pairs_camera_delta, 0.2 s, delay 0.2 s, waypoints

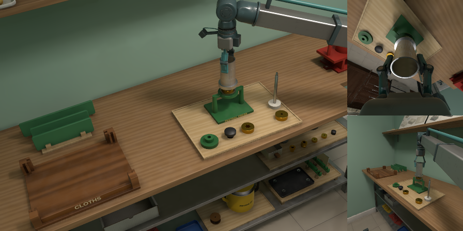R 202 -189 1474, 10 76 64, 39 -62 68, 57. Camera 1035, -10 -77 -63

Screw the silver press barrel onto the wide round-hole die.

position x=+1 y=+5 z=+4 rotation rx=+0.1 ry=+0.6 rz=+0.5 grip=-13
